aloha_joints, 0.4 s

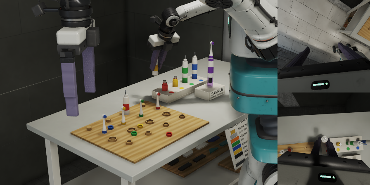R joints 60 86 -79 102 -121 64 -106, 440 -564 149, 28 -31 -91, -74 -67 0, 24. L joints -33 129 32 83 123 -87 13, 471 422 392, 0 0 -100, 0 -100 0, 128. Torso joints 389. Base. Camera 178 1340 769, 16 -92 -36, -99 -17 -2
[-0.573, 2.253, 0.555, 1.444, 2.143, -1.522, 0.235, 1.00, 1.056, 1.499, -1.376, 1.786, -2.116, 1.115, -1.841, 0.19, 0.389, 0.000, 0.000, 0.000]

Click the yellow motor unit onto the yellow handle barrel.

[-0.574, 2.254, 0.555, 1.443, 2.143, -1.521, 0.235, 1.00, 0.988, 1.721, -1.411, 1.844, -2.058, 0.965, -1.895, 0.00, 0.389, 0.000, 0.000, 0.000]
